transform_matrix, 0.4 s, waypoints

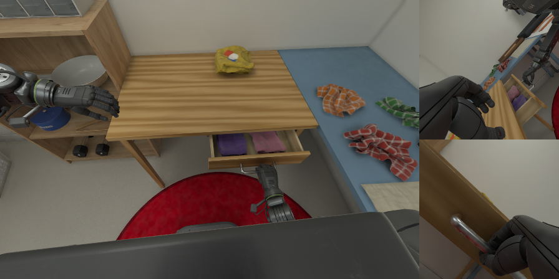R 358 -235 691, 66 -1 -75, 75 -2 66, 0, tips 13 37 103, 17 43 106, 4 39 103, -10 40 100, -23 51 91. L 450 246 983, 8 -43 -90, 5 90 -43, 31, tips 13 -18 104, 18 -61 105, 3 -61 105, -11 -61 102, -23 -63 91. Base. Head -6 57. Camera 119 -6 1332, 54 -5 -84, -10 -100 0
right matrix: 0.020 0.753 0.657 0.358 1.000 -0.015 -0.013 -0.235 0.000 0.657 -0.754 0.691; gripper: 0.000; thumb: 0.013 0.037 0.103; index: 0.017 0.043 0.106; middle: 0.004 0.039 0.103; ring: -0.010 0.040 0.100; little: -0.023 0.051 0.091
left matrix: -0.995 0.047 0.084 0.450 0.006 0.901 -0.435 0.246 -0.097 -0.432 -0.897 0.983; gripper: 0.031; thumb: 0.013 -0.018 0.104; index: 0.018 -0.061 0.105; middle: 0.003 -0.061 0.105; ring: -0.011 -0.061 0.102; little: -0.023 -0.063 0.091
base: 0.000 0.000 0.000
head: -0.100 1.000

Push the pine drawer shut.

right matrix: 0.026 0.748 0.663 0.374 1.000 -0.021 -0.015 -0.234 0.003 0.663 -0.749 0.693; gripper: 0.001; thumb: 0.016 0.060 0.091; index: 0.016 0.026 0.097; middle: 0.004 0.037 0.101; ring: -0.010 0.039 0.100
left matrix: -0.995 0.047 0.084 0.451 0.006 0.901 -0.434 0.245 -0.096 -0.432 -0.897 0.982; middle: 0.003 -0.062 0.105; ring: -0.010 -0.061 0.102
head: -0.100 0.998
